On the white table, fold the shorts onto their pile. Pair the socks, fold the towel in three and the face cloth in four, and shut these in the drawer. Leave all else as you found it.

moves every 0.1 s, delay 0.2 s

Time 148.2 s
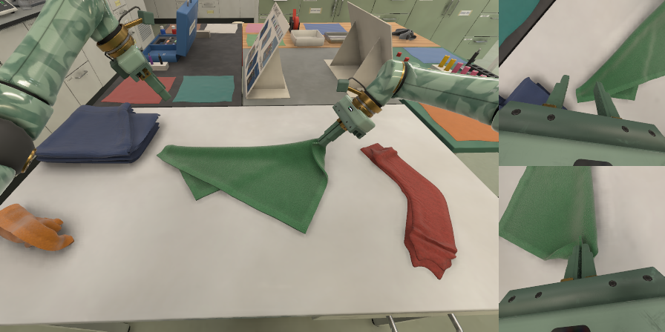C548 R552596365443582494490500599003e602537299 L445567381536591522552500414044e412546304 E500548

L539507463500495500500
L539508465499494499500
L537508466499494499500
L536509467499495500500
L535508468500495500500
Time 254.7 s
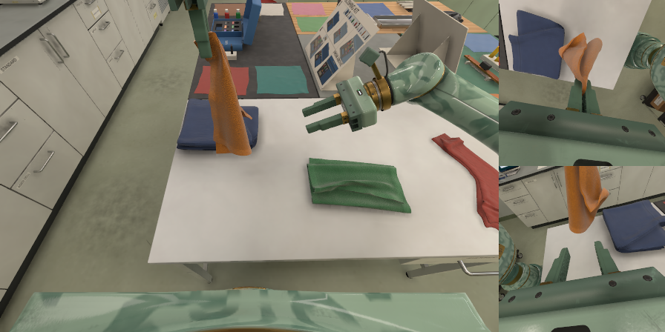C555 R533580344412547499499500600044e621560283 L482546348505600501502500400003e422513309 E500555

hold
hold
hold
hold
hold
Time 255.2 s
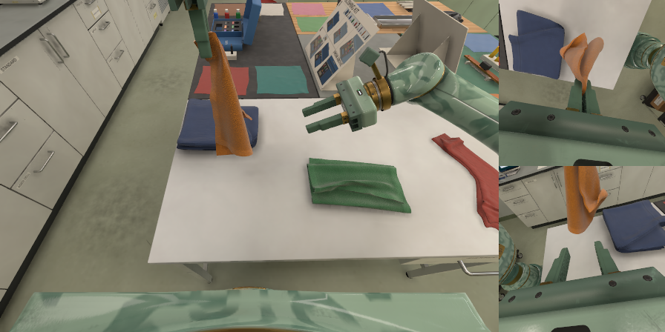C555 R533580344412547499499500600044e621560283 L482546348505600501502500400003e422513309 E500555

hold
hold
hold
R494502500505504503500
R489504501510507505497
R487503501512509506500
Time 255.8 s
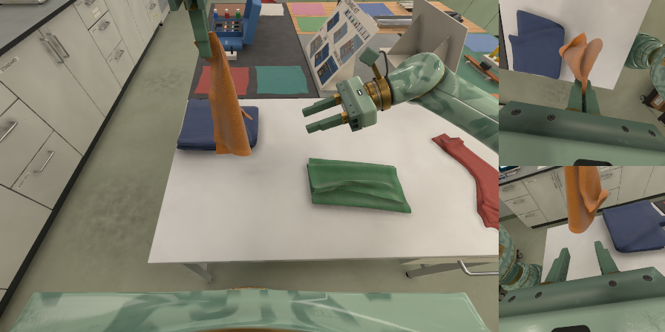C555 R533580344412547500500499600044e621560283 L482546348505600501502500400003e422513309 E500555

R488502501512509506500
R488503500512509506500e504509488
R488503500512509506497
R488502500512509506500
R488502500512509506500
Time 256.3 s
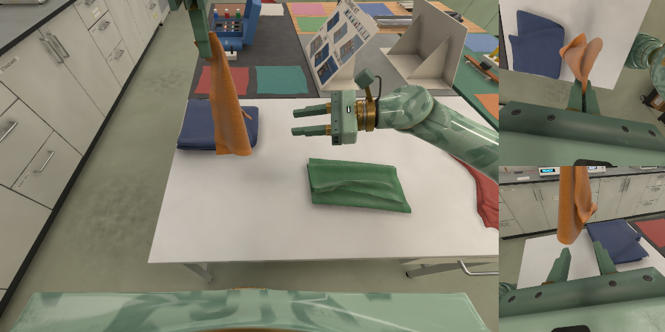C555 R525583345409532526519476595038e623567276 L482545348505600501502500400003e422513309 E500555

R488502500512508507500
R488502500512508507500
R488502500512509506500
R488502500512509506496
R488501499512509506500e496500506
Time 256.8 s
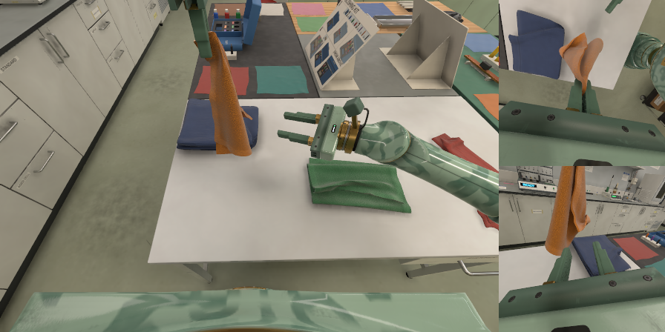C555 R519584345412513546538459583038e621574272 L482545348505600501502500400003e422513309 E500555

R489502499512509506500e497493512
R491502500512509506500e492504508
R490502499512509506497
R489502499512509506500
R489502499512509506500
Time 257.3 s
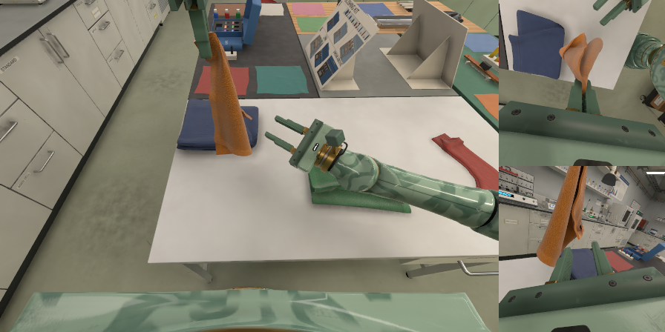C555 R513585345420493559554448567031e619576274 L482546348505600501502500400003e422513309 E500555

R489501498512509506500
R491501498512508505500
R494500499507505503500
R498500499
hold
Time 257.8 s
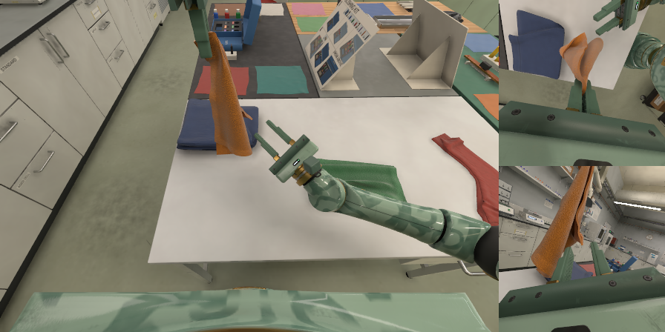C555 R508587345432471568569442545031e607590273 L482546348505600501502500400003e422513309 E500555

R501500500500500500500
hold
hold
R490496508
R481492516
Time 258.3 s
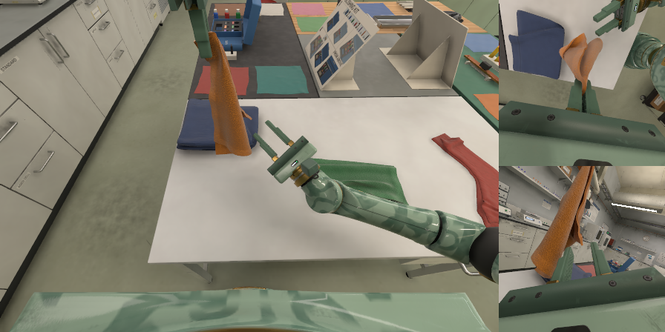C555 R508587345432471568569443544031e607590273 L482546348505600501502500400003e422513309 E500555

R480492518
R483494516
R488495511
R492496507500500500491
R496498504
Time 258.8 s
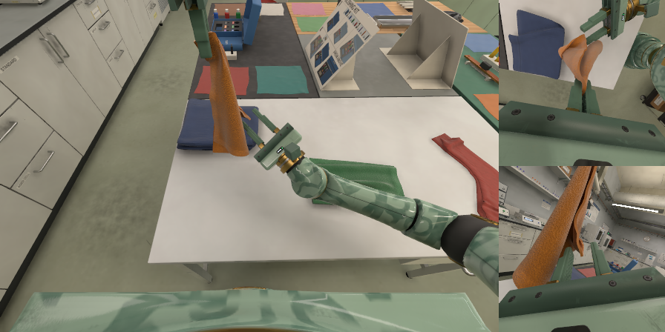C555 R499583353432471568569443544031e598592280 L482546348505600501502500400003e422513309 E500555

R498499502
hold
hold
R500499499500500500492
hold
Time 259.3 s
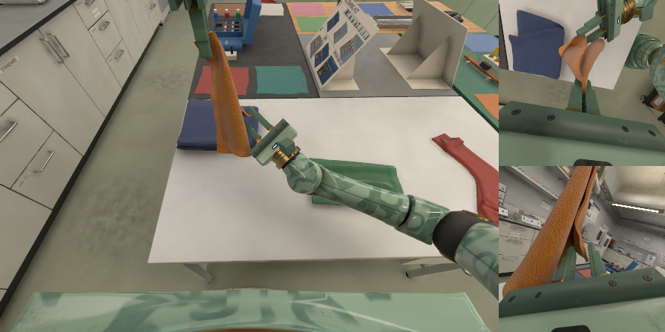C555 R497583354432471568569443544022e597592281 L482546348505600501502500400003e422513309 E500555

hold
R500500500500500500496
hold
R499499500500500500497
hold
